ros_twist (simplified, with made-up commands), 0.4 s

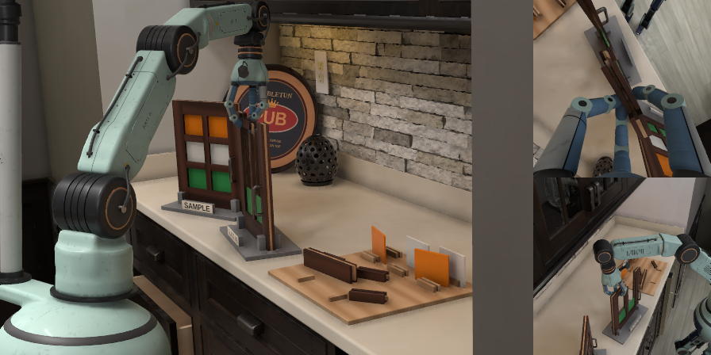R 532 92 282, -17 -6 -98, -2 100 -6, 10, tips 0 -7 143, 23 11 146, -6 2 142. Base. Camera -1045 -1320 615, 74 64 -22, 65 -76 -5

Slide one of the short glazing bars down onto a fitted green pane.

twist: {linear: {x: -0.001, y: 0.000, z: -0.014}, angular: {x: 0.00, y: 0.00, z: -0.04}}
gripper: {position: 0.000}
thumb: {thumb_x: 0.000, thumb_y: 0.000, thumb_z: 0.000}
index: {index_x: 0.000, index_y: 0.000, index_z: 0.000}
middle: {middle_x: 0.000, middle_y: 0.000, middle_z: 0.000}
cmd_vel: {linear: {x: 0.000, y: 0.000}, angular: {z: 0.000}}
